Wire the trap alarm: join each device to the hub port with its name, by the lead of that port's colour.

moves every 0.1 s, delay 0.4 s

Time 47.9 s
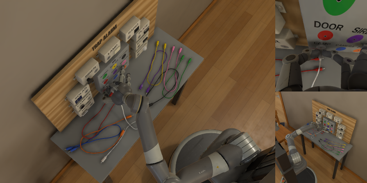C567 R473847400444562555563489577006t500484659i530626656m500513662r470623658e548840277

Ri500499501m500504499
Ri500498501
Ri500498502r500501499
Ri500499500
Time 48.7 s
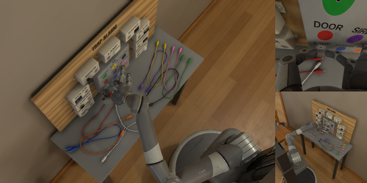C567 R473847400444562555564489576022t500476658i530626656m500522661r470624657e548839277

R505501495500499500500i500500499
R508503493503498504500
R510505492506498508500
R509506493509498512500i500501499
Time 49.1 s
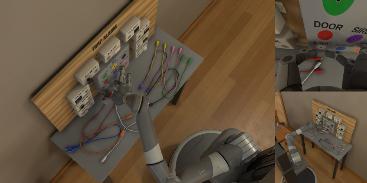C567 R473847400444562555563489576022t500476658i530624658m500521660r470624657e548839277

R507507496511497514500
R504506499509498511500i500500501e514534491
R502502500
Ri500500501
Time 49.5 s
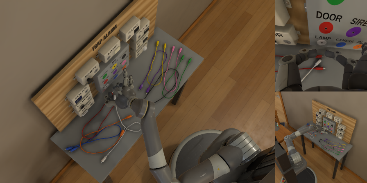C567 R477848397438553557563489577021t500476658i530624657m500521660r470624657e551844272

hold
hold
R510497491499500499500t500502500i500501499m500499500
R522493482498500498500m500498499r500499500
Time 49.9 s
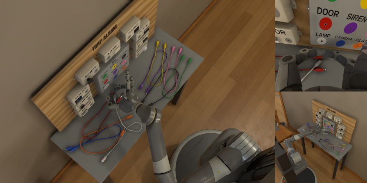C567 R478849396431539561562490578021t500476658i530625657m500521660r470624657e556858267

R531485474495501494500t500504499i500499501m500494498r500495504
R533481471490502488500t500501500i500502498m500498500r500501500e510445474
R530479473486503485500t500503499i500499500m500496499r500498502e506432483
R524480479484503484500t500499500i500503497m500503501r500503498
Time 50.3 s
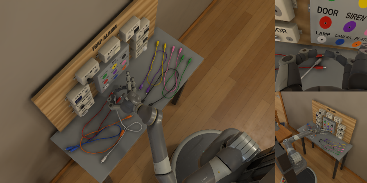C567 R481849393431541560562490578020t500477658i530623659m500520660r470624657e557857266

R520481481483503483500i500505496m500503501e502431504
R517481481481504481500i500505496e500436513
R515481482479505480500i500503497m500501501e499435522
R514483482477507480500
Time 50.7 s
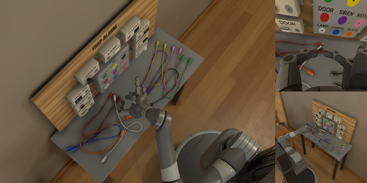C567 R494841382441560554563491577014t500479657i530620661m500516659r470622659e562838256

R513485480475508480500i500501499
R506491479475511480500i500504497
R495501479477517482500
R482516485481519486500i500502498
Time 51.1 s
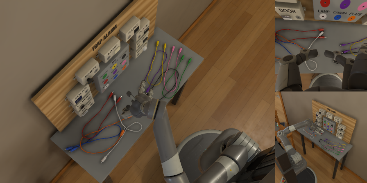C567 R502834373464586536566496575018t500478657i530623659m500520660r470625657e563810260

R469533497488518491500e471518536
R465544507494515496500e469535528
R469548510497510499500e474539520
R478542510498506501500e481534514
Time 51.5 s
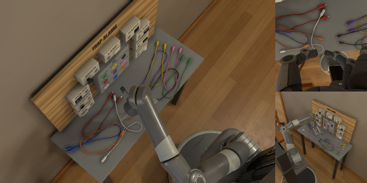C567 R503833363493599509580500560018t500478657i530625657m500520660r470625657e561790275

R485533509499504501500
R491522506
hold
R499502501
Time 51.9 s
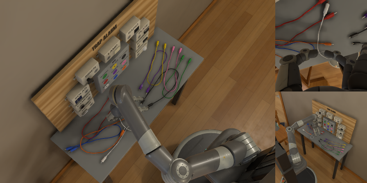C567 R490852365501600500590499544018t500478657i530625657m500520660r470625657e549801287

hold
R500500500
hold
hold
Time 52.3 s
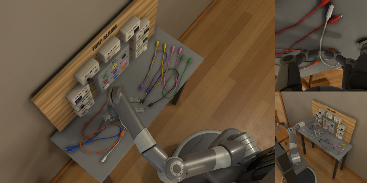C567 R487859367500600500591500542018t500478657i530625657m500520660r470625657e546809290

hold
R500506500500501500500
R500513499
R499518499
R499519500501500500500
R500517501
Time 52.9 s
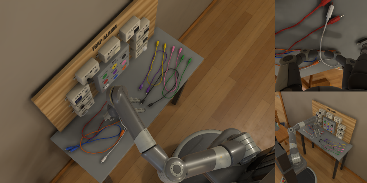C567 R487859367500600500591500542018t500478657i530625657m500520660r470625657e546809290

R501512500
R500505500
R500501500
hold
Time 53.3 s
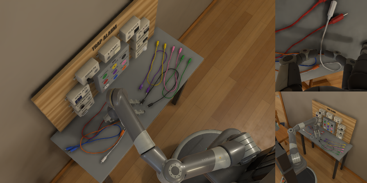C567 R486866367500600500591500541018t500478657i530625657m500520660r470625657e545814289

hold
Rt500505500m500495500
hold
Rm500495500
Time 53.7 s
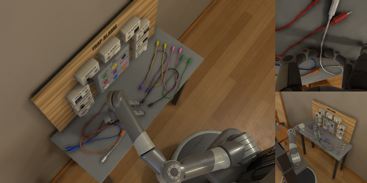C567 R486870367500600501591500541018t500478657i530625657m500519660r470625657e545816288

Rt500504500m500495500
Rm500495500
Rt500503500m500495500
Rt500504500m500495500
Rt500504500m500495500
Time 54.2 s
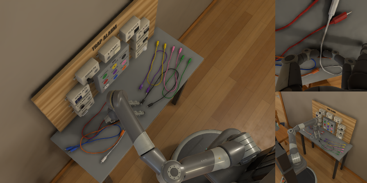C567 R486870367500600501591500541009t500482657i530625657m500514660r470625657e545816288

Rt500504500m500495500
R500501500t500505500m500494500
Rt500503498i500498502m500494497r500499501
Rt500507495i500493506m500489493r500495504
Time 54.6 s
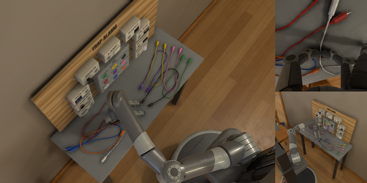C567 R486869367500600501591500541001t500485658i530625657m500510660r470625657e545816288

Rt500510494i500493506m500485490r500491507
Ri500492506r500492506
Ri500492506r500492506
Ri500492506r500492506
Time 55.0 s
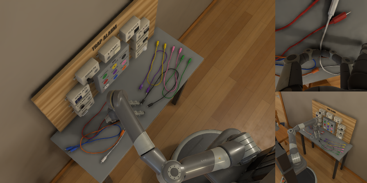C567 R486869367500600501591500541000t500487659i530624657m500508661r470624657e545816288

Ri500492506r500492506
Ri500492505r500492505
Ri500492505r500492505
R499497500i500492505r500492505
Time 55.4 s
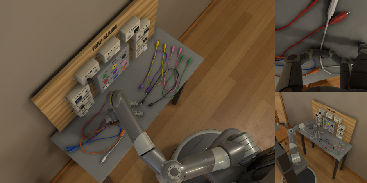C567 R487869367501600501591499541000t500488658i530617663m500507660r470617663e545816288

R499488499i500492505r500492505
R500476500i500492505r500492505e502487503
R500465500500500502500i500492505r500492505
R500460500502499502500i500492505r500492505
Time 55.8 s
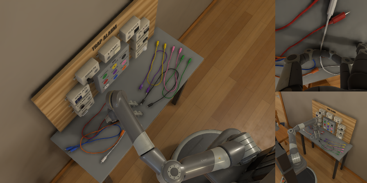C567 R487869367502600502591498541000t500488658i530612666m500507660r470613666e545816288

R501457499505499503500i500493504r500491504
R501456499508498504500i500496502r500494503
R500457499511497505500r500496502
R501459499514496507500i500499500e510501476
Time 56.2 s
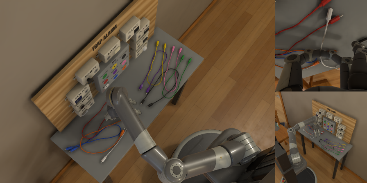C567 R486857367499600502591500541000t500488658i530602673m500507660r470603672e546810289

R501461499518495509500i500499500
R503470507520492510500i500498500
R507483522520490511500
R511493536519490510500
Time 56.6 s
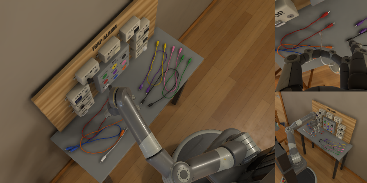C567 R486838367492599515590501544000t500488658i530597676m500507660r470595676e550802285

R512496540517490509500e497527493
R511502536514491508500e496524497
R511510529511493506500
R512520515507496504500
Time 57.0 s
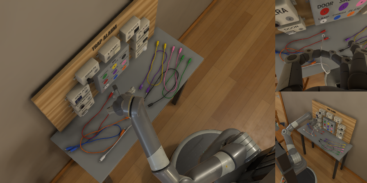C567 R488827374473588540583500556000t500488658i530595676m500507660r470595677e554809272

R513531498503499502500
R517532483
R522524474
R524521472e520523472
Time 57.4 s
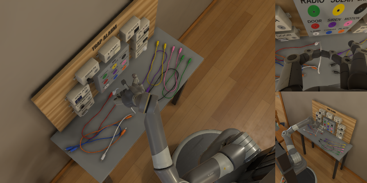C567 R493829388459576551576497565000t500488658i530595676m500507660r470595677e553818270

R521526475
R518533480
R516537482
R514535483
